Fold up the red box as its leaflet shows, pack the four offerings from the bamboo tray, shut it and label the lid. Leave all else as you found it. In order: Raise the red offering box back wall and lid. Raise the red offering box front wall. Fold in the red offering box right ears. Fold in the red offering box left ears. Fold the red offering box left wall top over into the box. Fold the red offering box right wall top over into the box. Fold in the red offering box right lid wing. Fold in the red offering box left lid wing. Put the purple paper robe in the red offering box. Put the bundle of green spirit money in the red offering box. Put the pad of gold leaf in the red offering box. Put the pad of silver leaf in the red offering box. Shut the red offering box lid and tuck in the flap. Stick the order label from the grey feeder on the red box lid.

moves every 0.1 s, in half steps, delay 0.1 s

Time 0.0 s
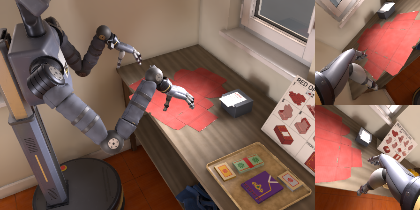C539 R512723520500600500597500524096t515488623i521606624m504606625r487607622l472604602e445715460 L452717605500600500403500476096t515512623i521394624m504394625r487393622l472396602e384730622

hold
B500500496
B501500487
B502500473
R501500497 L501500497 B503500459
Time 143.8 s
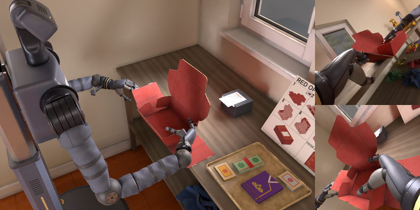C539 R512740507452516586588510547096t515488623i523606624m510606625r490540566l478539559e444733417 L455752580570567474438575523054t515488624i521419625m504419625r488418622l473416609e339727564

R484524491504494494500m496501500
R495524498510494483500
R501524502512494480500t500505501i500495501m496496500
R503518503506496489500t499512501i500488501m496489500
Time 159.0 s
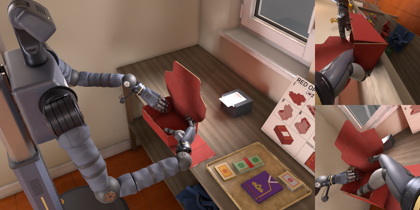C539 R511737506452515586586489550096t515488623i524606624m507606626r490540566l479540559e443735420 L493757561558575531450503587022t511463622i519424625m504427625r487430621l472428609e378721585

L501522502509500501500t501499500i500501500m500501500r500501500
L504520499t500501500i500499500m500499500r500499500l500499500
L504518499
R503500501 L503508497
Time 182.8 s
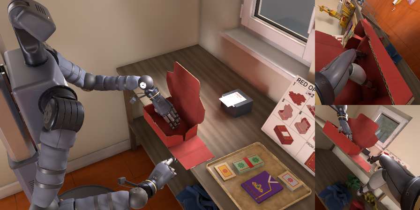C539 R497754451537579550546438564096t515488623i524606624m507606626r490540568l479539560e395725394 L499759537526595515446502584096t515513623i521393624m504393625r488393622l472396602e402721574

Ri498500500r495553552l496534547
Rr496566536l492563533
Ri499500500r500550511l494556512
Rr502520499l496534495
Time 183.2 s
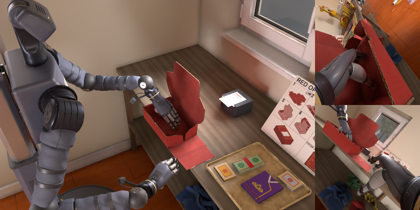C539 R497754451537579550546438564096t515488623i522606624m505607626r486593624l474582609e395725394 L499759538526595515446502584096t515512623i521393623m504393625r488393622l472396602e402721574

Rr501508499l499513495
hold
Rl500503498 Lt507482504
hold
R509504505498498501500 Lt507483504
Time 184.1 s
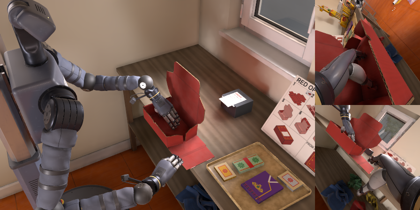C539 R500754455531583547543444571096t515488623i521606624m505607626r487607622l473602604e403724389 L499759537526595515446502584096t515512623i521393624m504393625r488393622l472396602e402721574

R538496547478476511500
R538496547476476510500
R539498549476476510500
R539496549478478509500
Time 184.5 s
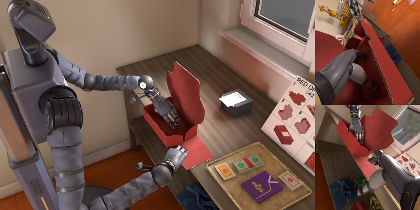C539 R506753464518592536531460586096t515488623i521606624m505607626r487607622l473602604e426723386 L499759537526595515446502584096t515512623i521393624m504393625r488393622l472396602e402721574

R540496551478478509500
R538498552480478510500
R527500552484482509500
R511502554487486505500
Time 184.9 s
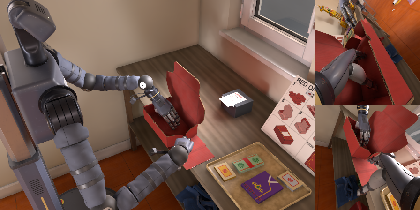C539 R513752474506597522518477596096t515488623i521606624m505607626r487607622l473602604e449722392 L499759537526595515446502584096t515512623i521393624m504393625r488393622l472396602e402721574

R497506551
R489508543
R497506519
R513502495
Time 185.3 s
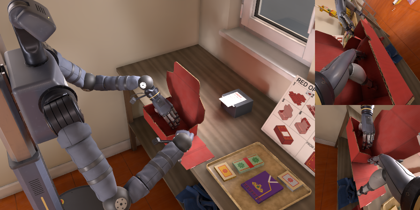C539 R512752484503599517512483598096t515488623i521606624m505607626r487607622l473602604e455722399 L499759537526595515446502584096t515512623i521393624m504393625r488393622l472396602e402721574

R537500485
R555500493
R554502511 Lt508484504
R538506526
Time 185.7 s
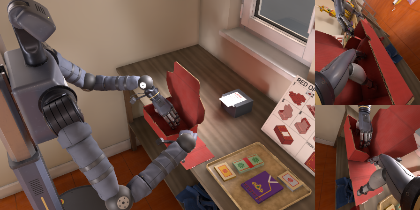C539 R518751482503598517512483598096t515488623i521606624m505607626r487607622l473602604e458721400 L499759537526595515446502584096t515512623i521393624m504393625r488393622l472396602e402721574

R514508535
R498508538
R499506518
R506502489
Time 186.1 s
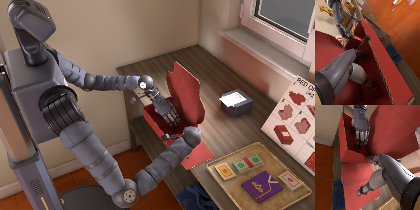C539 R521752489503598517512483598096t515488623i521606624m505607626r487607622l473602604e462722406 L500759537526595515446502584096t515512623i521393624m504393625r488393622l472396602e402721574

R501494459
R485484437e472492447
R468478416503502501500e453488426
R456480406506506500500e432484411
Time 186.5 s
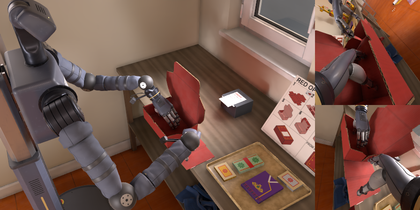C539 R520749481503598517513483598096t515488623i521606624m505607626r487607622l473602604e459720400 L500759537526595515446502584096t515512623i521393624m504393625r488393622l472396602e402721574

R451498414517518495500e394494418
R449516428529530491500e356508441
R451528438534536488500e332520473
R452534446537540485500e324522506 Li504516504
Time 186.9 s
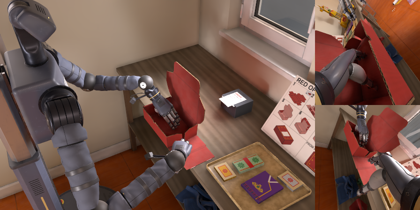C539 R509747463511595529524469592096t515488623i521606624m505607626r487607622l473602604e437720383 L500759537526595514446502584096t515512623i521393624m504393625r488393622l472396602e402721574

R455538451539544484500e325522538
R458536454538544487500e339518567
R475526469525530492500e398512558
R494516490509512496500e461504526
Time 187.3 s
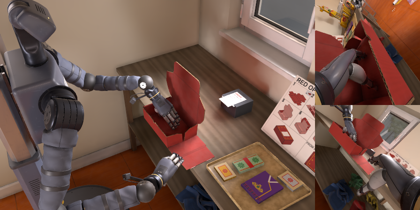C539 R498753452533581548544442569096t515488623i521606624m505607626r487607622l473602604e400724390 L499759537526595515446502584096t515512623i521393624m504393625r488393622l472396602e402721574

L493548505
hold
hold
Lt508484504i505516504
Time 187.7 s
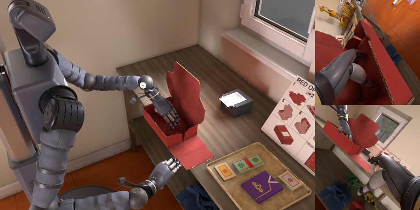C539 R497754451537578550546438564096t515488623i521606624m505607626r487607622l473602604e395724393 L499759537526595515446502584096t515512623i521393624m504393625r488393622l472396602e402721574

hold
Lt508485503
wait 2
Lt508484504
hold
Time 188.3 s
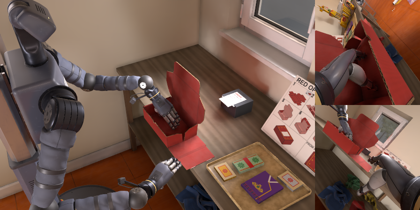C539 R497754451537579550546438564096t515488623i521606624m505607626r487607622l473602604e395724393 L499759537526595515446502584096t515513623i521393624m504393625r488393622l472396602e402721574

hold
hold
R523530521510506494500t500504501i500499500m499498499r500498500l499498501
R542558539518512486500t500515501i500490501m499490499r500490500l500491504e516536562
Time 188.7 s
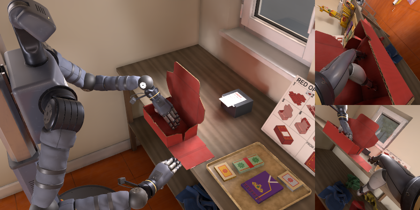C539 R498755451538578550546437563096t515488623i521606624m505607626r487607622l473601604e395724393 L499759537526595515446502584096t515513623i521393624m504393625r488393622l472396602e402721574

R538580536516512487500t500516501i500487501m500488500r500488500l500489505e523530551
R529588519512512491500t500513500i500486500m500487500r500490499l500488503e525522535
R533572519507508495500t500512500i500488500m500487500r500490499l499494501e535520523
R544544523503504497500t500507500i500489500m500488500r500489500e545516514 Lt509484504
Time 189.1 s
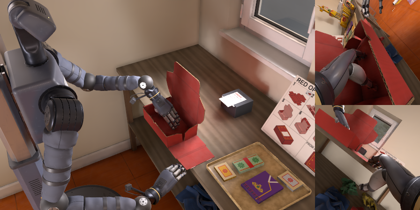C539 R505771457549568555545426551072t515505624i521591625m504593625r487594622l473586610e399731404 L499759537526595515446502584096t515513623i521393624m504393625r488393622l472396602e402721574

R546510524502498499500t500506500i500494500m500495500r500489500l500499500
R541484522500492500500i500496500m500495500r500495500
R530458516498484501500t500506500i500497500m500501500r500497500e539494469
R518442512496476501500t501513499i500494500m500501500e541484451
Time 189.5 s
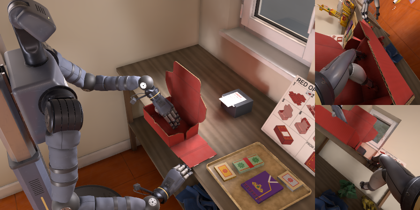C539 R513771461549566558542425551054t515512624i521582625m504579625r487582621l473585610e408733406 L500759538526595516445501584096t516513623i518394624m504393625r488393622l472396602e402721574

R510442513497468503500t500499500i500499500m500503501r501500500e549480446 L488548503t507483504m500500501
R509452516499464503500t500496500i500501500m499504501e560480450 Li509515504
R508456514498464501500m499505501 Lt507483504
R508458514498464501500m499507501 Lm500501500
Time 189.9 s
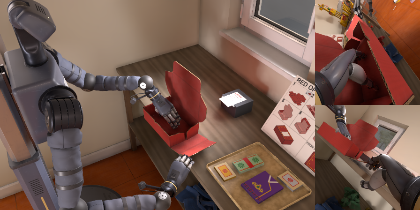C539 R513759463534566567529425559050t515514624i521580625m504578625r488582621l473584610e418730396 L500759538526595516445501584096t516513623i518394624m504393625r488393622l472396602e402721574

R509458516499464503500i500501500m499507501 Li510516504
R508462514499466503500 L490548502
R506478509498480501500 Lt506483504i510516504
R503494503498492501500 L488548503i510516504
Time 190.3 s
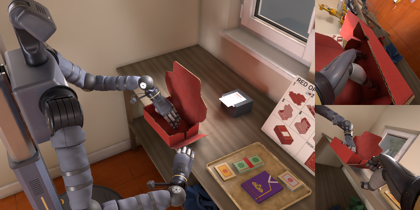C539 R514750466518566573514425565055t515512624i521581625m504583626r488582621l473584610e431726391 L500759538526595516445501583096t516513623i519394624m504394625r488393622l472396602e402721574

Li510516504
hold
Rm501500500 Li511516504
Lt505482504
R508498510499492503500m501499500
R517488521499478503500 Lt504482504
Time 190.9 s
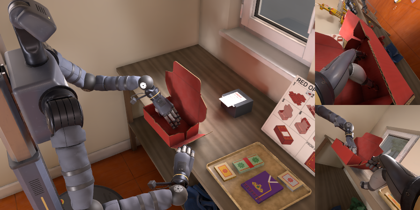C539 R513750466516567573513426565055t515512624i521581625m504583626r488582621l473584610e433725390 L500759538526595516444501583096t516512623i520394624m504394625r488393622l472396602e402721574

R525482529500466500500m500499499
R527480530500462500500
R524478533498464501500 Li511516504
R523478540498464501500 Lt504482504
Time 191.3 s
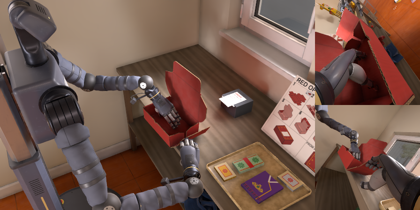C539 R516745472497567575497425567054t515512624i521580625m504582625r488582621l473584610e447723394 L500759538526595516444501583096t516512623i521394624m504394625r488393622l472396602e402721574

R520478550498462501500
R521478558498462501500m500500501 Lt503483504
R520482567498466501500
R520486578500468500500
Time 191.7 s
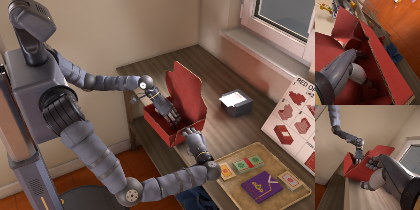C539 R519740482477567570479426564051t515512624i521580625m504577625r488582621l473584610e465719405 L500759538526595516444502583096t516512623i521394624m504394625r488393622l472396602e402721574

R515492585498470501500m499507501
R510498574496478500500 Lt503482504
R503508555497486499500m500501500
R497522540497494499500i500502500
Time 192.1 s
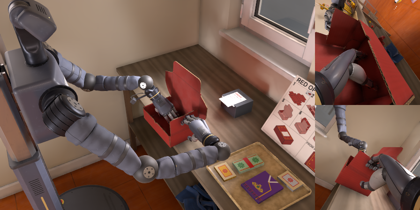C539 R521738498464568564466427559054t515512624i521580625m504582626r488582621l473584610e479713424 L500759538526595515444502583096t516512623i522394624m504394625r488393622l472396602e402721574

R493532531497498499500 Lt502483504
R493540526495500498500
R494540522487502494500m500498500e497504499
R496532517478502487500i500499500 Li509516504
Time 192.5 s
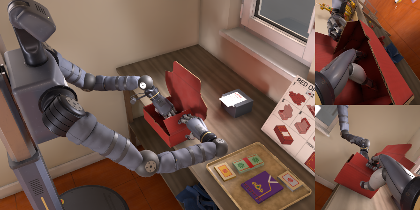C539 R518743504464570562464428560055t515512624i521582625m505583625r488582621l473584610e480713430 L500759538526595515444502583096t515512623i522394624m504394625r488393622l472396602e402721574

R500522511478502487500m499497500
hold
hold
R505506502498500501500 Lt502484504
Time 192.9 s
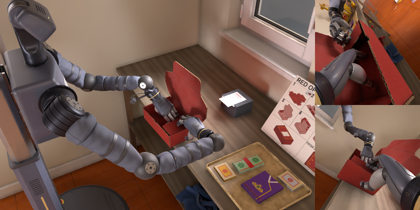C539 R518746505469579554460438567054t515512624i521581625m504582625r488582621l473584610e479713428 L500759538526595515444502583096t515512623i521394624m504394625r488393622l472396602e402721574

Rm500498500
R502506506493502494500
R501510514484508481500
R501514519479512470500 Lt502485503
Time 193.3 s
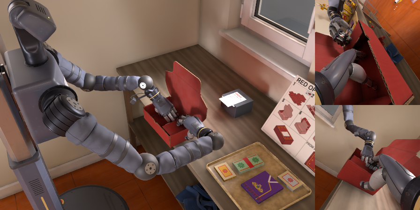C539 R517747505473582551458442570054t515512624i521581625m504581625r488582621l473584610e479713427 L500759538526595515444502583096t515512623i521394624m504394625r488393622l472396602e402721574

R501518519479512463500
R504522516480512461500t500505500m500499500r500495500l500496500 Lt503486503
R508522514482510460500m500501500
R510522509482508460500t500505500r500495500
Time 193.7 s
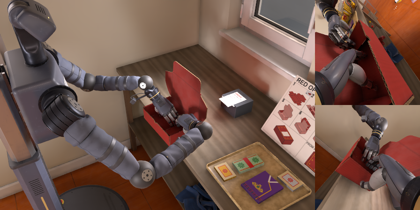C539 R518750508502592539452467581052t515514624i521582625m504581625r488580621l473582610e476715420 L500759538526595515444502583096t515512623i521394624m504394625r488393622l472396602e402721574

R514518503487506462500t500504500i500499500r500495500l500497500 Lt503485504
R519516499491506462500t500504500i500499500r500495500l500497500
R518514497496506463500i500499500r500495500l500497500
R518512497500504463500t500503500i500499500r500495500l500497500
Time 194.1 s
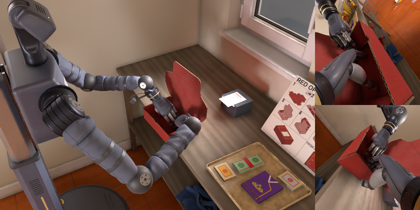C539 R521752509530590530449489585048t515519624i521584625m504581625r488573621l473578610e474716415 L500759538526595515444502583096t515512623i521394624m504394625r488393622l472396602e402721574

R517512495503502464500t500503500i500499500r500495500l500497500 Li508516503
R518512497504502468500t500503500r500501500l500497500
R516510498508500471500t500503500l500497500
R514510499508500477500t499503500l500496500 Lt503486503i508516504
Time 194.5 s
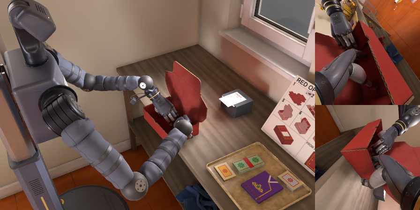C539 R524753508553579532449499586046t516523624i521585625m504581625r488572622l473575610e470717410 L500759538526595515444502583096t515512623i521394624m504394625r488393622l472396602e402721574

R511510500506500487500t499503500i500498500l500496500
R510506503504502494500t500503500l500496500
R508506503t500503500l500495500
R509506505500500500500t500503500i500498500l500495500
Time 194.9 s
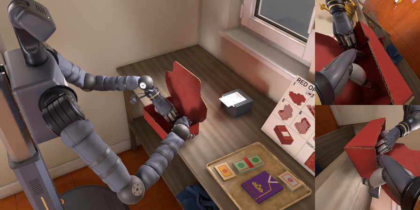C539 R525753508560572535449500586043t515526624i521586625m504582625r488573622l472570610e467719407 L500759538526595515444502583096t515513623i521394624m504394625r488393622l472396602e402721574

R510508509t500503500l500494500 Lt503487503
R508510510t500503500l500494500 Lt503488503
R507508506t500503500l500494500
Rl500494500 Lt503488503
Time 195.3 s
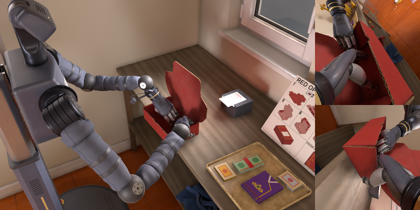C539 R526754509560572535449500586039t515530624i521586625m504581625r488573622l472563610e467719409 L500759538526595515444502583096t515513623i521394624m504394625r488393622l472396602e402721574

Rt500502500l500494500
Rt500502500l500494500 Lt503489503
Rt500502500l501499499
Rt500502500
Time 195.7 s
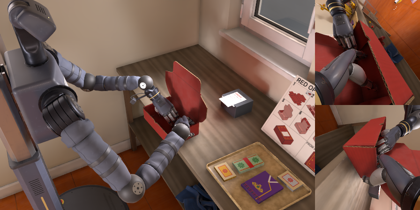C539 R526754509560572535449500586037t515532624i521586625m504581625r488573622l471557610e467719409 L500759538526595515444502583096t515513623i521394624m504394625r488393622l472396602e402721574

Rt500503500
R506504500
R506498500t500503500 Lt503489503
R506496500
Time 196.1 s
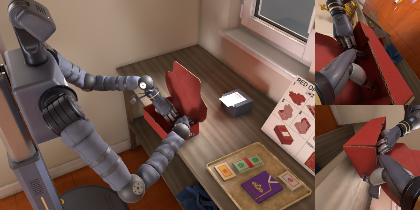C539 R526754509560572535449500586034t516535624i521586625m504581625r488573622l472559609e467719409 L500759538526595515444502583096t515513623i521395624m504394625r488393622l472396602e402721574

R505496502t499503500
R505496502i500498501 Lt503490502
Rt500502499i499496501m500499500r500505500l499509501
Rt501515494i499488500m500495499l500522500
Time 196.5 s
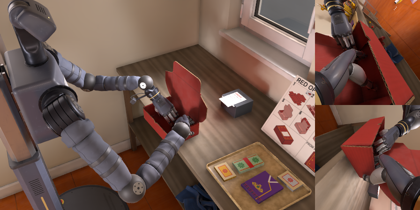C539 R526752509560572535449500586033t515536625i522588625m504581625r488573622l473558609e467719408 L500759538526595515444502583096t515514622i521395624m504394625r488393622l472396602e402721574

Rt503527487i499481498m500492498
Rt504531484i500479497m500491498r500499500 Lt503491502
Ri500485498r500496499
Rt504527486i500487498m500495499r500495499l500498500
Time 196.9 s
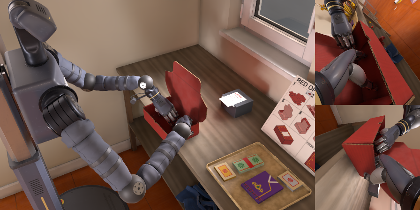C539 R527752508560572535450501586017t516544622i521577625m504574623r488577622l473579609e467718408 L500759538526595515445502583096t515513622i521394624m504394625r488393622l472396602e402721574

R496500510m500495500r500496499 Lt503492502
Rr500497500
Rr500497500l500498500
R497502510t503527486r500499500l500498500 Lt502492502
Rr500502501 Li507515503
Rr500504501 Lt502492502
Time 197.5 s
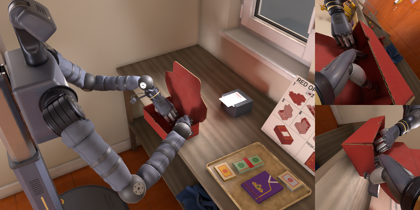C539 R527752508561572535450501586016t516544622i521576625m504573624r488571621l472576609e467718408 L500759538526595515445502583096t515514622i521395624m504394625r488393622l472396602e402721574

Rl500501500
Rt503526486r499500500 Lt503492502
Rm500495498r500497499 Lt503493502i508515504
hold
Rr500499500l500499500 Lt503493501
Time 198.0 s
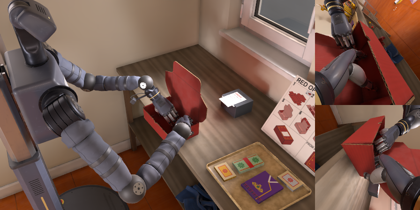C539 R527752508561572535450501586016t516544623i521576625m504573624r487573621l472576609e467718408 L500759538526595515445503583096t515514622i521395624m504394625r488393622l472396602e402721574

Rr500502501 Li508514503
Lt503493501
R497502510l500501500 Lt503494501
hold
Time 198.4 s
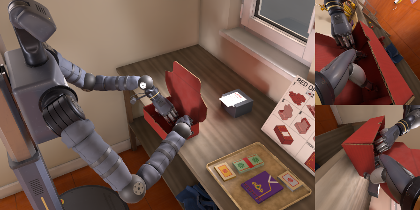C539 R527752508561572535450501586016t516544623i521576625m504573624r488573622l472576609e467718408 L500759538526595515445502583096t515514622i521394624m504394625r488393622l472396602e402721574

hold
Rl500499500
Rt502525487
hold
Rl500501500
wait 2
Rl501500500
hold
Rl500499500
hold
Lt503494501
hold
Rl500501500
Rt502524488i500487498
hold
Rl500499500
hold
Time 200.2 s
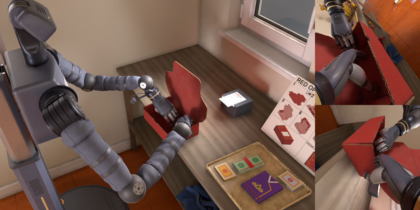C539 R527752508561572535450501586016t516543623i521576625m504573624r488574622l472576609e467718408 L500759538526595515445502583096t515514621i521394624m504394625r488393622l472396602e402721574

Lt504494501
Rm501495498l500501500
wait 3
Rl500499500
hold
Lt504494502
hold
Rt502524488l500501500
Lt504493502
hold
Rl501500500
hold
Rl500499500
Rl500499500 Lt504494501
hold
hold
Rl500501500
Rt502523489
hold
Rl500499500
Rt502525488i499486497m500493498r500495499l500498500
hold
Rl500498500
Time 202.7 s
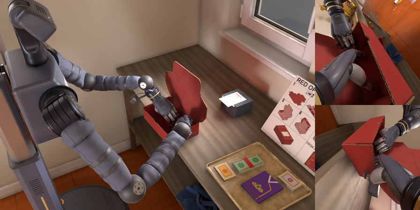C539 R527752508561572535450501586016t516543623i521576625m504572623r488573622l472575609e467718408 L500759538526595515445502583096t515514621i521395624m504394625r488393622l472396602e402721574

Ri500486497r500503500 Li509515503
Rr500504501
Rl500501500 Li509515504
Rr500497500 Li508516504
